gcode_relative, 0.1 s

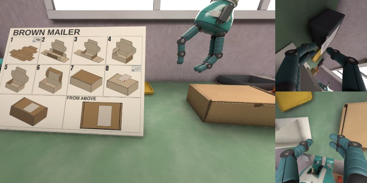R 518 -160 1016, 1 34 -94, -7 -94 -34, 44, tips 0 -31 145, 12 30 147, -12 30 147. L 638 394 932, 67 -58 -46, 56 0 83, 26, tips 0 22 145, 12 -21 147, -12 -21 147. Base. Head 0 22. Camera 200 0 1050, 93 0 -37, 0 -100 0

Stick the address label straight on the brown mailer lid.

T1 G91 G1 X0.0 Y0.0 Z0.0 A0.0 B0.0 C0.0 S43.9
T2 G91 G1 X5.8 Y-5.7 Z-0.6 A0.0 B0.0 C0.0 S25.8
